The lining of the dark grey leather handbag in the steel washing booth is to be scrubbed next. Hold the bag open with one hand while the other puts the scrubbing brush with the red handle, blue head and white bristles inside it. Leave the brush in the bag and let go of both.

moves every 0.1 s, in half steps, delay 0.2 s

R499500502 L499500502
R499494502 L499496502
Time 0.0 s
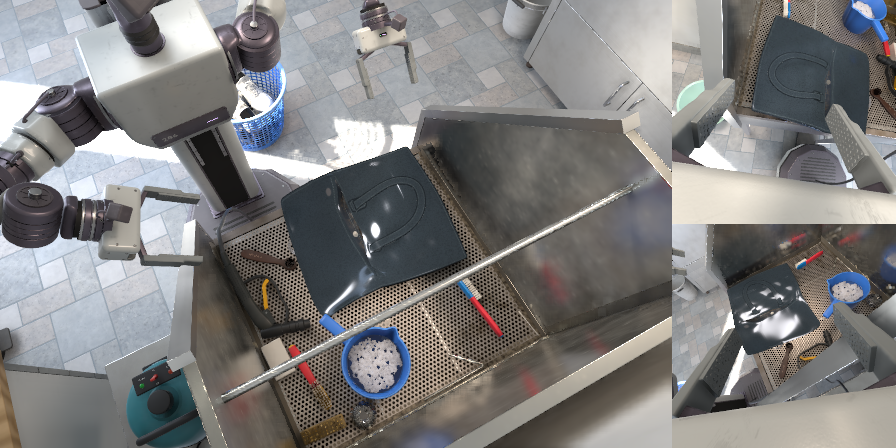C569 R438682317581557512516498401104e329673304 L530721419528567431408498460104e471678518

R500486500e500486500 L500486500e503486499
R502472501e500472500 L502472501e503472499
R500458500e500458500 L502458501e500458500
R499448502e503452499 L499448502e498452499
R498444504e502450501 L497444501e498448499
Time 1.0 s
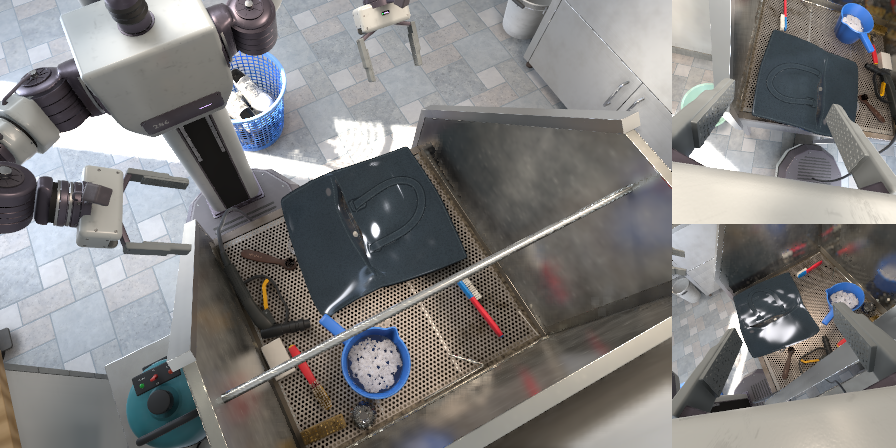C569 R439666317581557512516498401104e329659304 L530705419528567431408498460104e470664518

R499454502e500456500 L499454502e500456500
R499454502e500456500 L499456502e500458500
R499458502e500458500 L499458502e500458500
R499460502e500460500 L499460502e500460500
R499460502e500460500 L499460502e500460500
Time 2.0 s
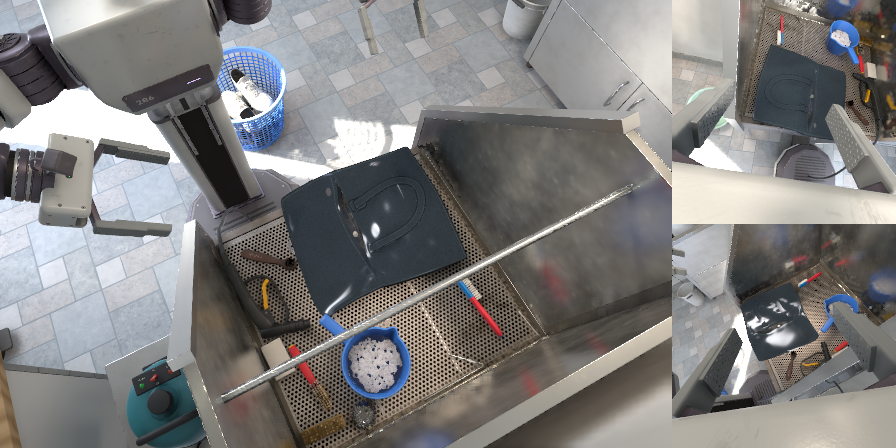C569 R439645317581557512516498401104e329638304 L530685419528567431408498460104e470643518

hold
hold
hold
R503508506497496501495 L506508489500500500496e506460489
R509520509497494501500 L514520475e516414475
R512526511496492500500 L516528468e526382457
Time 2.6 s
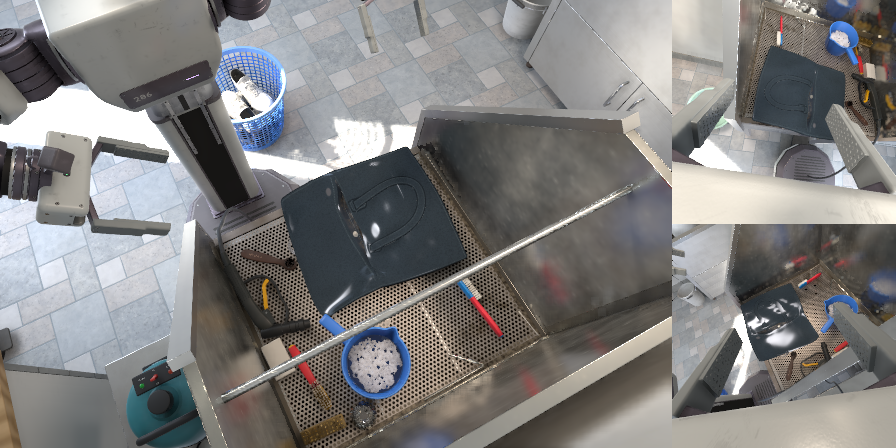C569 R439644317581557512516498401104e329636304 L530684419528567431408498460104e471641518

R511528509496492500500 L517528466500498500500e535368437
R511528509495492502494 L515526465500498500495e548352408
R516540513494488503500 L521538454501498498500e584386398
R524556522492484502493 L531556435499496497495e622460415
R531570526489480503500 L538570418499496497500
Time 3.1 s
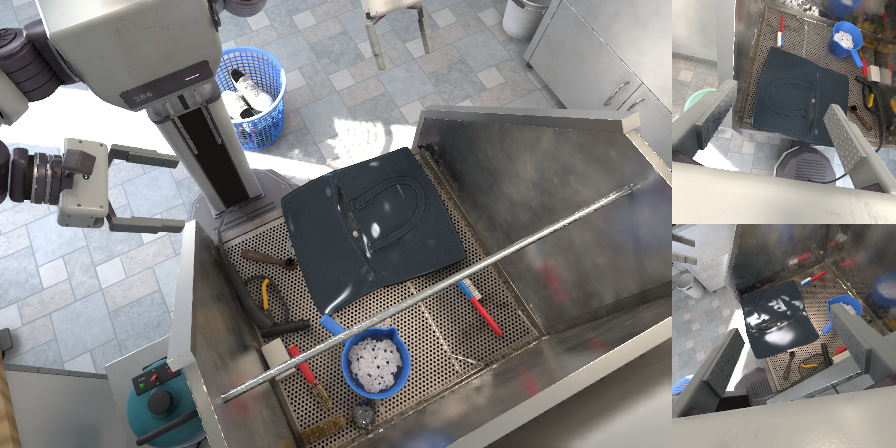C569 R441651319580558515522495403094e331639303 L533690412528567432409497460096e478613505

R536572526487480502494 L541572413498496499495
R535572528486478504500 L539572412500496500500
R529572530489478503494 L533570411501496498494
R526570528489480503500 L528568408501496498500
R526570528489480503494 L525568404501496498495
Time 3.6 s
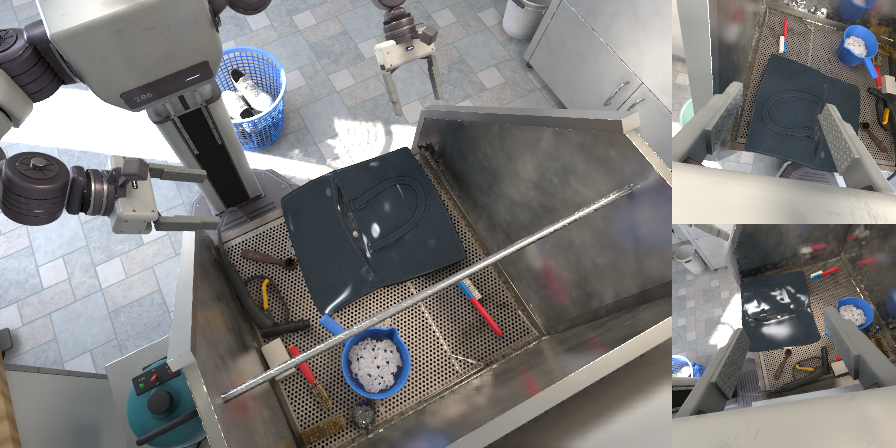C569 R449667325575562522538487408082e339645299 L542706392531567433410499457086e510616487

R527570529489480503500 L525568404501496498500
R532570529489482503495 L524568406501496498494
R534568530490482501500 L524566406501496498500
R532566534490482501496 L523564405501494498494
R531566535490482501500 L523566405
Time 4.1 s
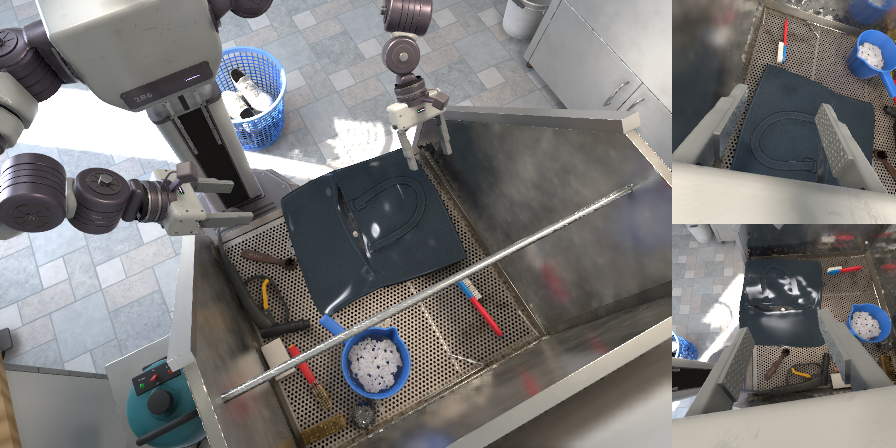C569 R457685331569566529554480418068e351653296 L550724369534568435411500454073e532645472

R532564534489484503495 L523566405501496498495
R532564534489484503500 L527566410501496498500
R533564536490484501496 L533566411501496498495
R533564536490484501500e555526508 L541570418501496498500e490580415
R534562534492484502495 L548568421499496497496
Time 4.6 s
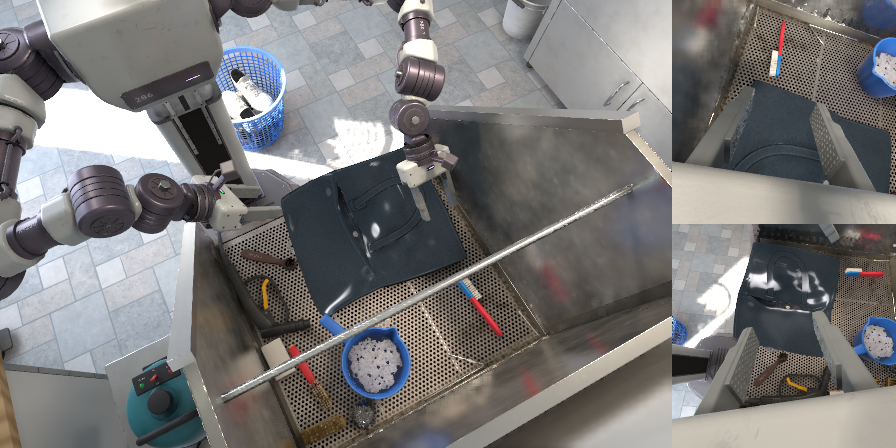C569 R466702339562571533566475429059e365661296 L556741345536568437413501451062e536681453

R534562534492484502500 L554570427
R533562536492484502500 L561570431499496497496
R524544527493490501500 L564570435501496498500
L564570435
R496502503 L545548452499498497500
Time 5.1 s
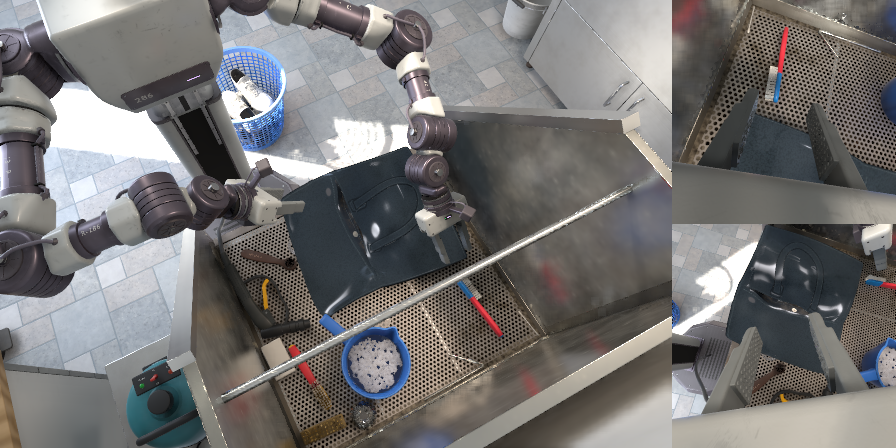C569 R476719348556575536576471441051e379668299 L569760326539569438414502448051e532698432

R493498501 L518518476499498497500
hold
hold
L500496504
hold
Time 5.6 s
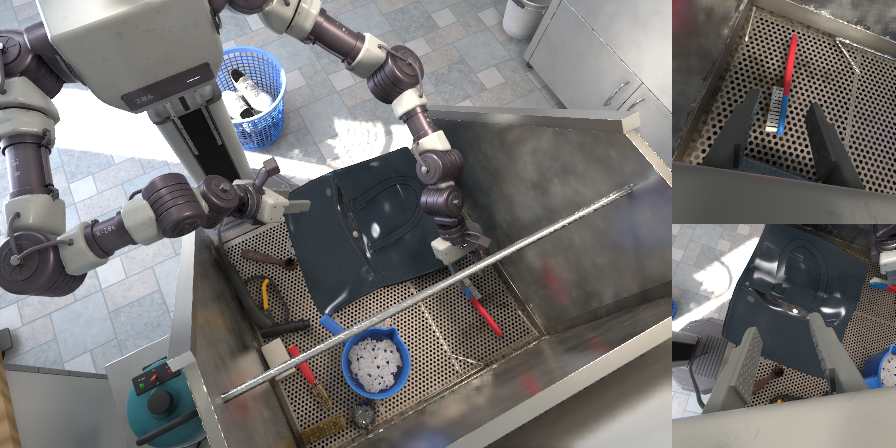C569 R477721349555575536577470443051e382669299 L578771315540569439415503447051e528703417

hold
R496498498 L496494500
hold
R496498500
hold
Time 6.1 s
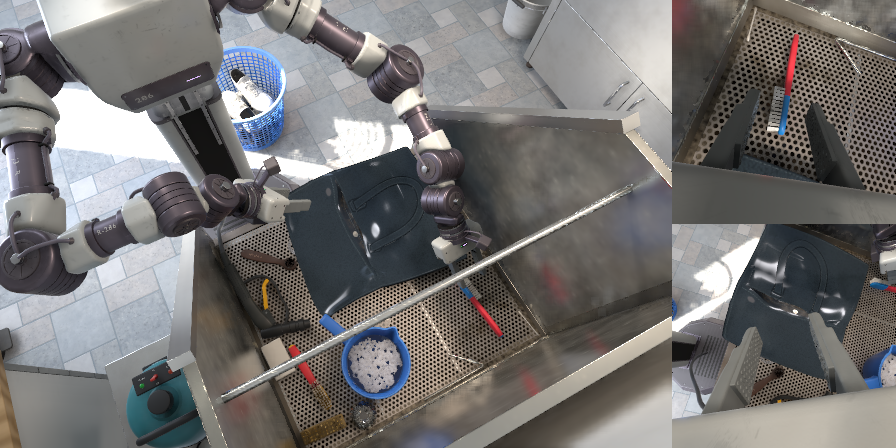C569 R477721349555575536577471443051e382669299 L579770316540568439415503447051e528703417

hold
hold
L499530493500498500500
L502560488
L502572485497498501500
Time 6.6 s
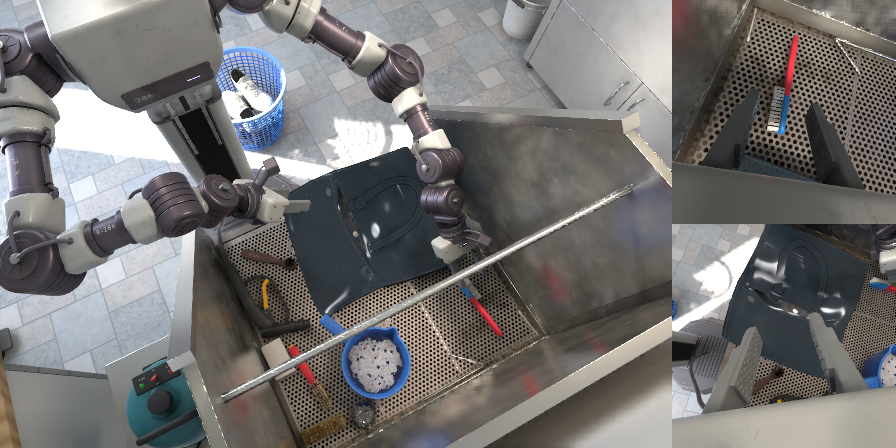C569 R477721349555575536577471443051e382669299 L579770316540568439415503447051e528703417

L504556489498498499486
L502538492
L503522495500498500463
L502512496
R496498503 L502504496500500500467
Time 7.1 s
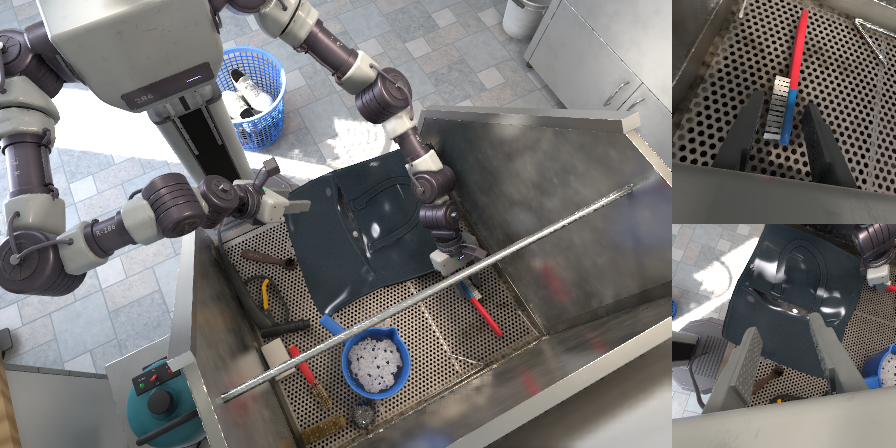C569 R477721349555575536577471443051e382669299 L580785312541568439416502445038e522708406

L497500496
L498500499
hold
L497496501
L495468504
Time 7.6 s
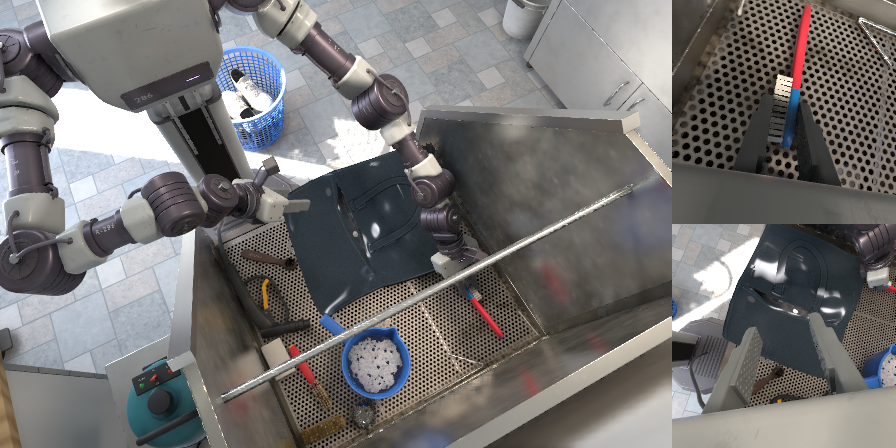C569 R477721349555575536577470443051e382669299 L581786312541568439416502445024e520708402

L490436510500502500500
L477420521497508496500
L458426531496516495500
L437440543496526495500
L422446551495534493500
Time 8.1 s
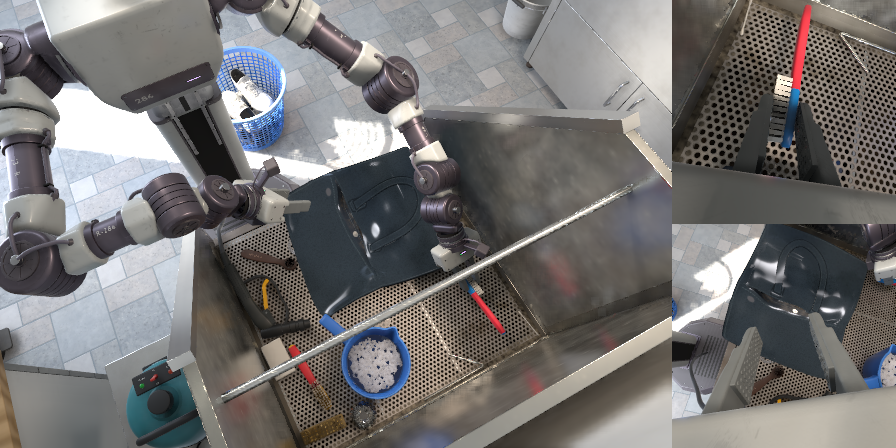C569 R477721349555575536577471443051e382669299 L578775314540567438415503448024e525705412

L413452555495538493500
L409454557493538492500
L409452557493538492500
L406454558493540492500
L409452557493538492500
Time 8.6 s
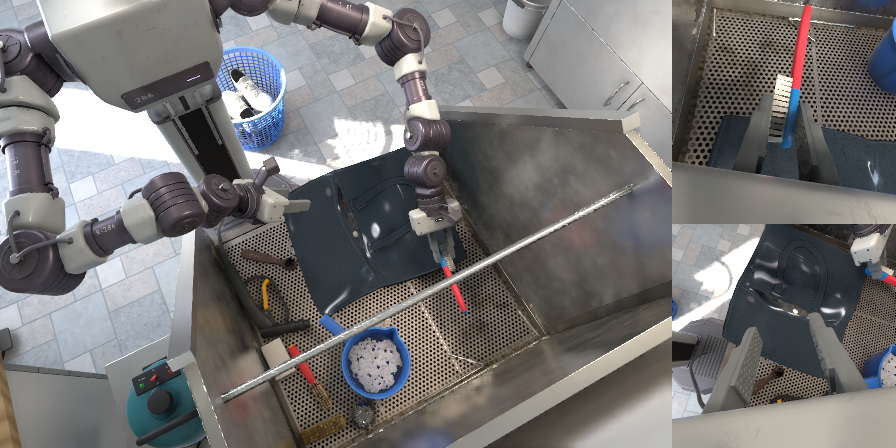C569 R477721349555575536577471443051e382669299 L559763327525562426404507474024e532698437

L411454558493538492500
L408452559494540490500
L408454559494540490500
L407454561493540492500
L406454562493538492500
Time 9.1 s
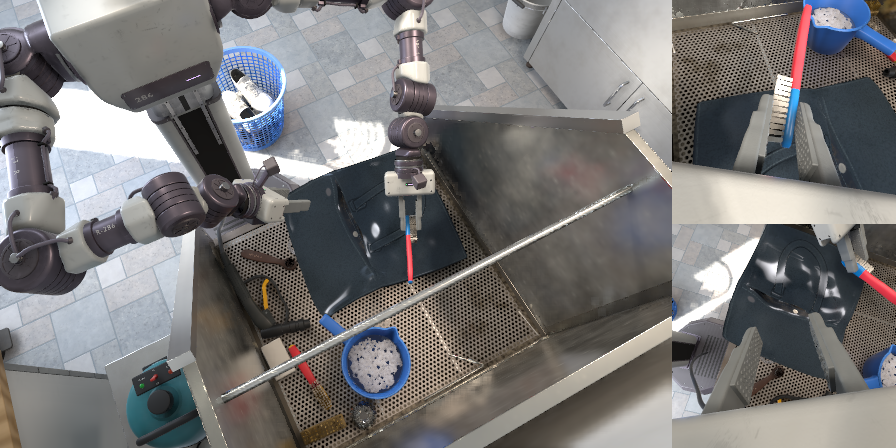C569 R477721349555575536577471443051e382669299 L538751341504557418401514505024e535684456

L408452563493538492500
L409454562493538492500
L409454562493540492500
L408454563493540492500
L411454563495538493500
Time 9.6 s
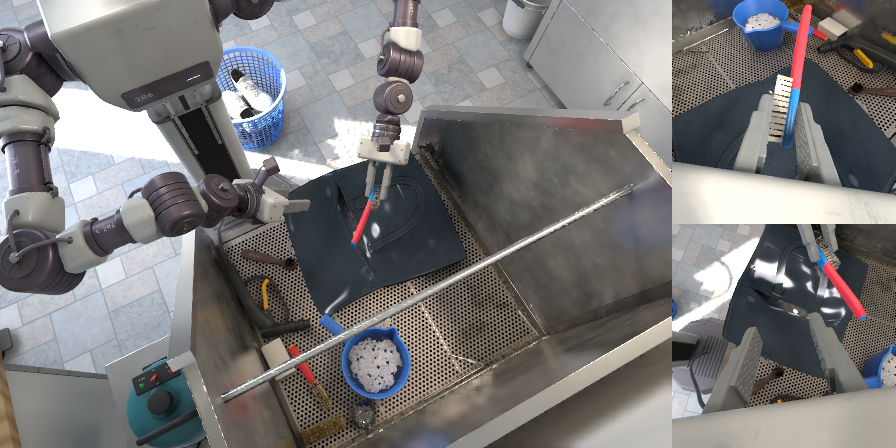C569 R477721349555575536577471443051e382669299 L516740357482554418409523535024e535666466

L414456560495536493500
L441472541496524495500
L475488516
hold
hold
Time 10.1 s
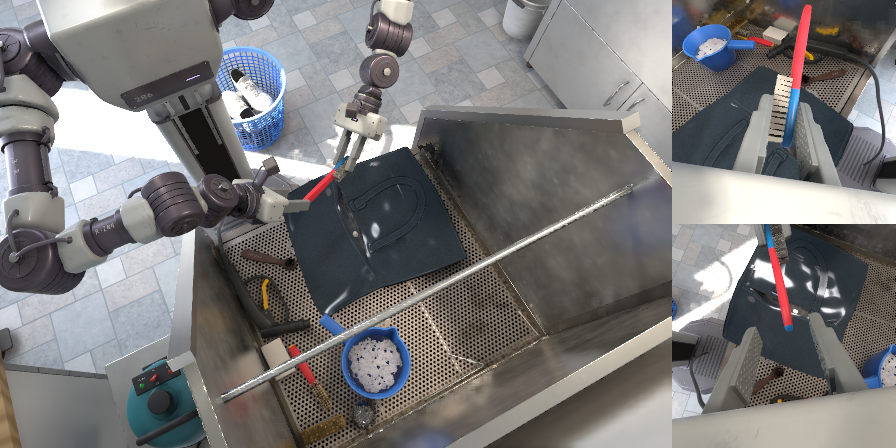C569 R477721349555575536577470443051e382669299 L498731370463552423423529556024e533650470

hold
L496498503
hold
hold
L496500503
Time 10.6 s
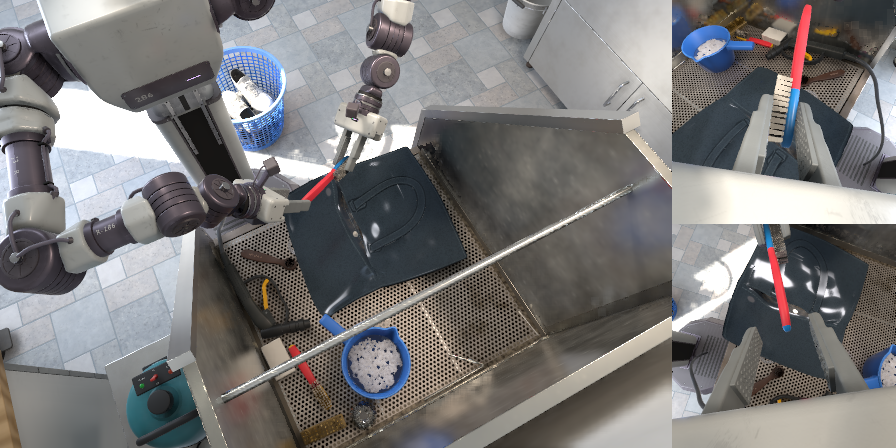C569 R477721349555575536577471443051e382669299 L498731370463552423423529556024e533650470

hold
hold
hold
R510510515500498500497 L490490497
R523522529500498500490 L485482494
R527528533 L484478491
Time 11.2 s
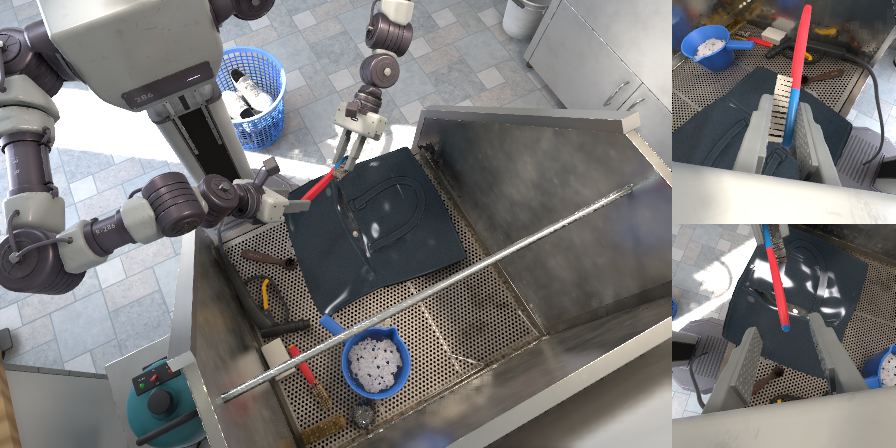C569 R477721349555575536577471443051e382669299 L498731370463552423423529556024e533650470

R522524526500500500467 L486480492
R513516514 L489486494
R503506506
R499500502
L495498502
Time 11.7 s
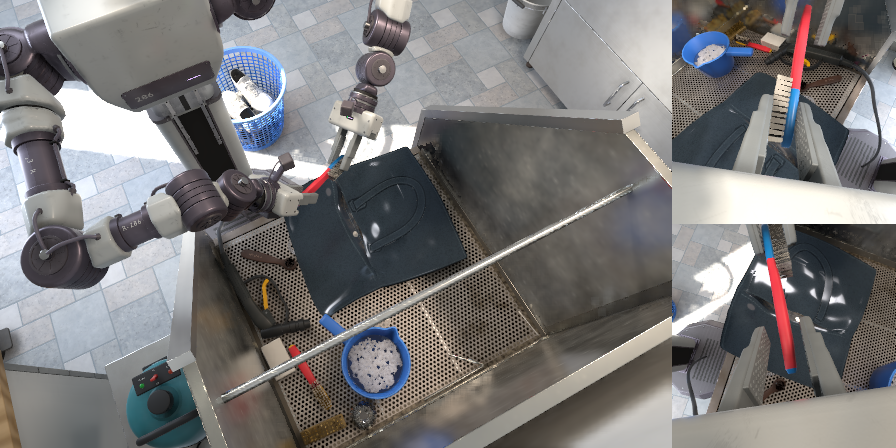C569 R483727355555575537578471444029e389674302 L495727368463552423423529556024e533649470

R496500503500500500488
hold
hold
hold
hold
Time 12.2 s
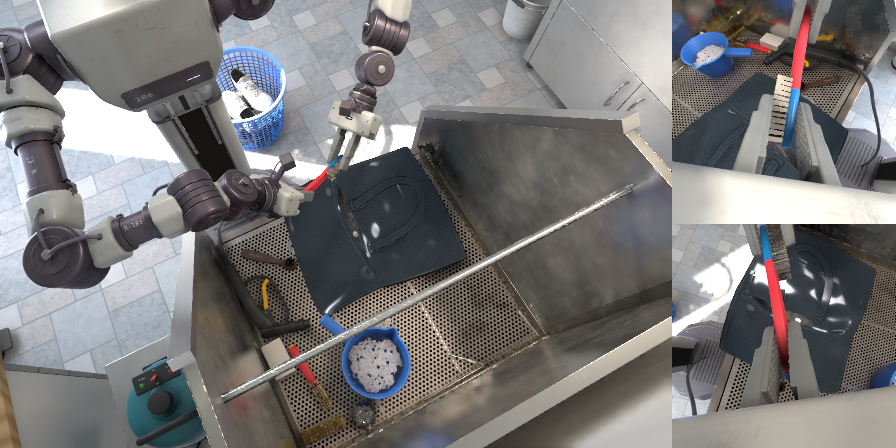C569 R483727355555575536577471444010e389674302 L495727368463552423423529557024e533649470

hold
hold
R497498501
hold
hold
L497498501500500500517
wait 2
L497500501
hold
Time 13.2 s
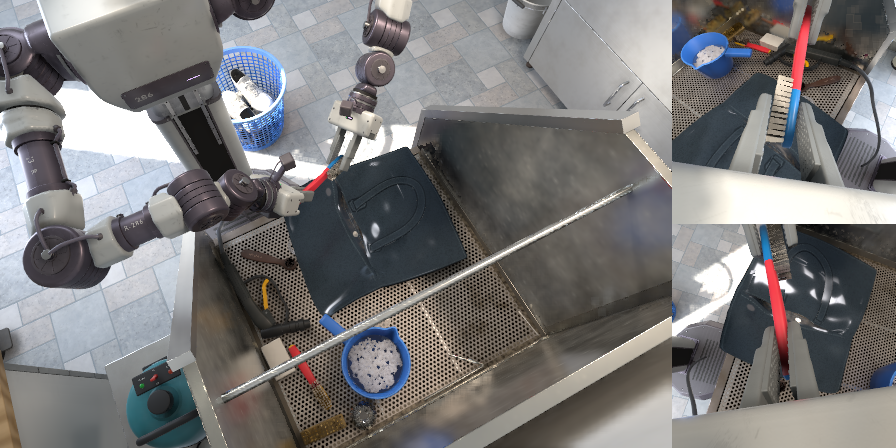C569 R483727355555575536577471444010e389674302 L495727368463552423423529557031e533649470

hold
L496498503500500500510
L498498504
R494498499 L505496512500500500520
R489496494 L516494529
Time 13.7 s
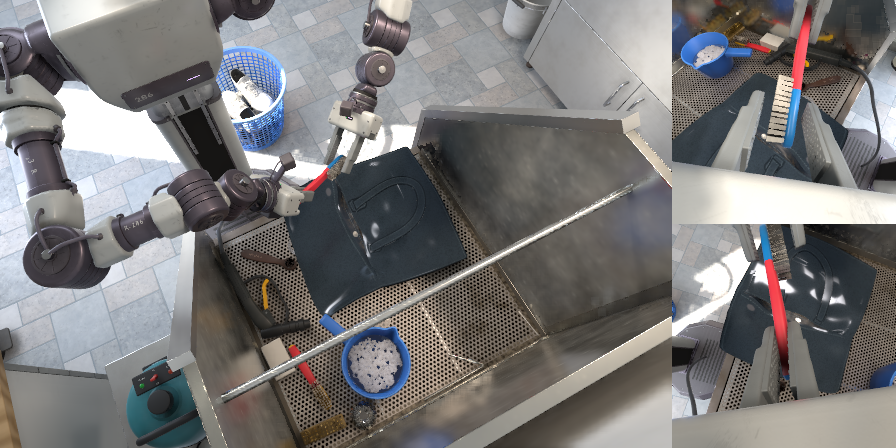C569 R483727355555575536577471444010e389674302 L495727368463552423423529557045e533649470

R485498494501502498500 L527492542501498498516
R480500498503504499500 L531494547501496498500
R474506511507512499500 L541508538504492502511
R465512522514520499500 L555528524507484504500
R457518536520526497500 L566544509511474506505
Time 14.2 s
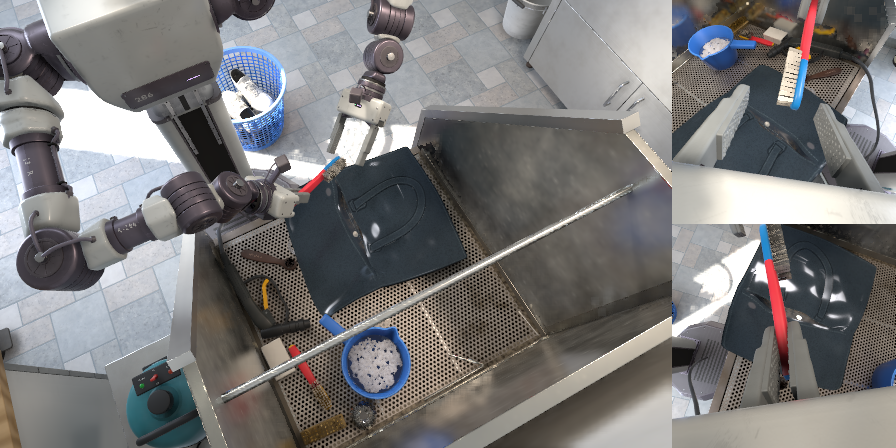C569 R481727354555575536577471443010e386674302 L500726375464553423422529556072e531640471

R453522540522530498500 L571556503515468506500
R455520539523532499500 L566558496517466507504
R462518536523532499500 L556560490517466507500
R472516530523530496500 L541558484517464507500
R482514524523530496500 L526556478517464507500
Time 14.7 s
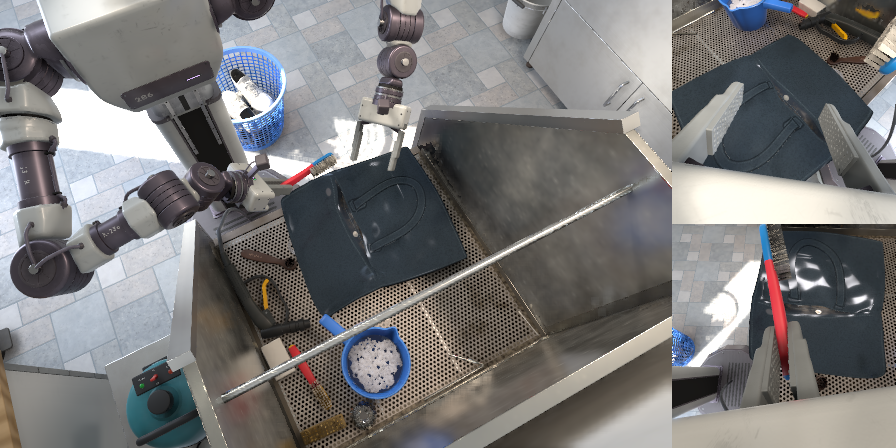C569 R471732363565568533558483421010e376686302 L518739377480560422409519538085e532644471

R491510516522530498500 L513552473517464507500
R499506511523532499500 L501552469517466507500
R503504506523532496500 L494552465517466507500
R506504506523532496500 L492552464517466507500
R507502504522532498500 L492550466517466507500
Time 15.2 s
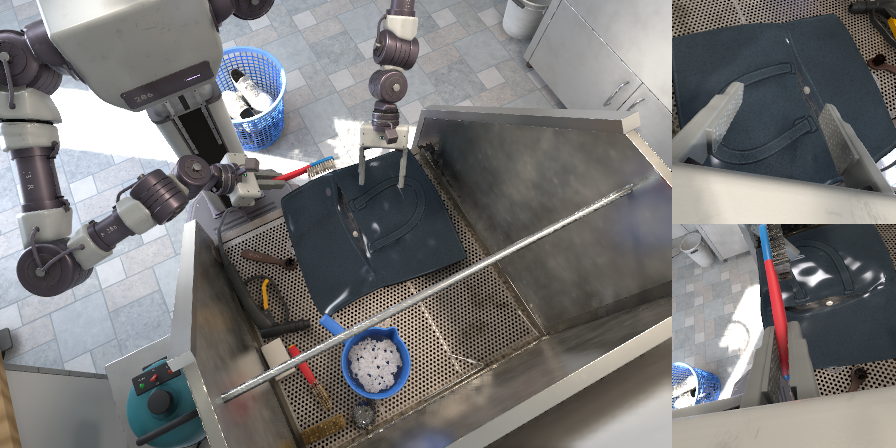C569 R468735367575561527534499406010e368699306 L523753370498570428401508511085e534659469

R509502505522532498500 L493550467518466508500
R510502503523532496500 L493552467518464508500
R508504502523532496500 L493552467518464505500
R508502502523532496500 L491552467518466505500
R507502504522530498500 L491550467517466507500
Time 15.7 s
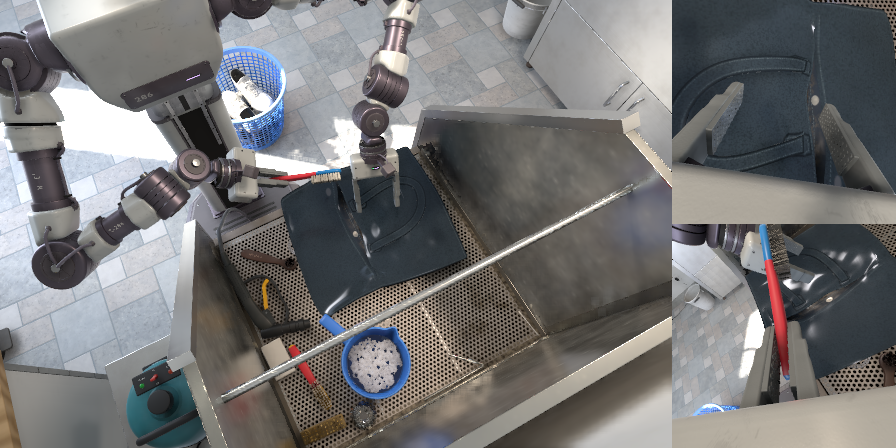C569 R471736368582555516507518402010e365710313 L522767362513580442402502481085e534681460

R507502504522530498500 L491540475513472505500
R507504504523532496500e486554554
R507504504523532496500e481562567
R507506504523532496500e480568585 L497498505502500501500
R512512500522532498500
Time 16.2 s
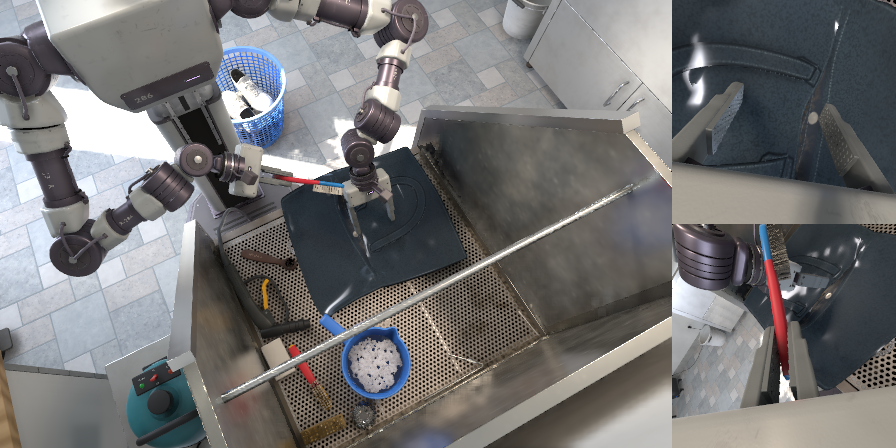C569 R473738368586552504482537409010e363722324 L521776355521586454408502461085e532697445

R518526492522532498500
R526546482522532498500
R535564474520532497500
R543578467518530496500
R550588464518530496500
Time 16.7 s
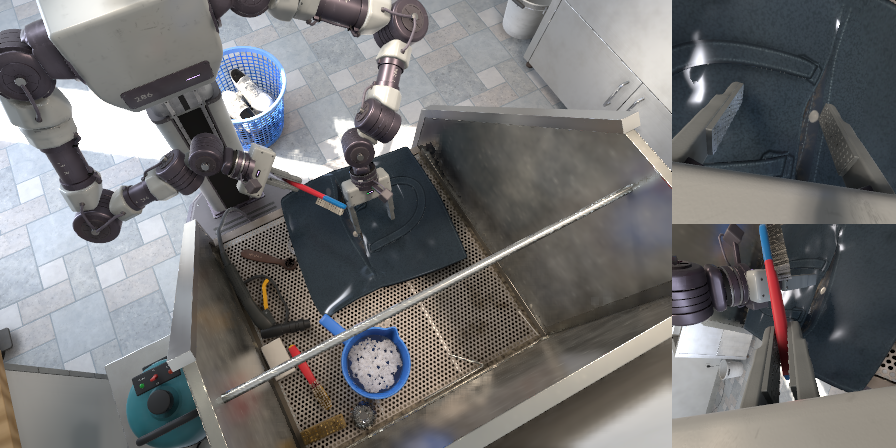C569 R478745367585551491459554426010e360738348 L521776356521587454408501461085e532697445

R541572470515524497500
R522538485
R505508496
hold
hold
